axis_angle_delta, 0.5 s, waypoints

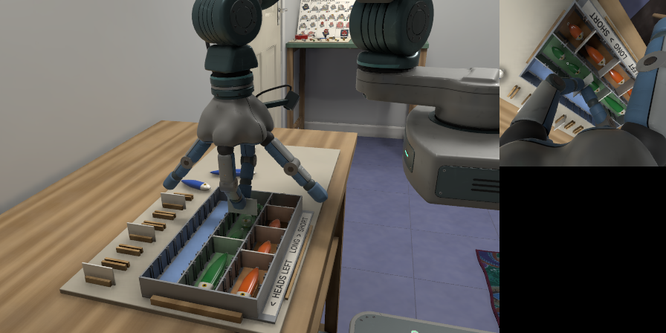R 421 255 76, -3 0 -100, 2 100 0, 0, tips 0 -9 157, 121 0 141, 0 9 157, -121 0 141. Base. Camera 235 796 370, 28 -88 -39, -96 -29 -4

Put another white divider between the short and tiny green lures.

position: 0.1 -0.2 -1.2; thumb: 0.0 0.1 -0.1; index: 0.0 0.0 0.0; middle: 0.0 -0.2 -0.1; ring: 0.0 0.0 0.0
base: 0.0 0.0 0.0
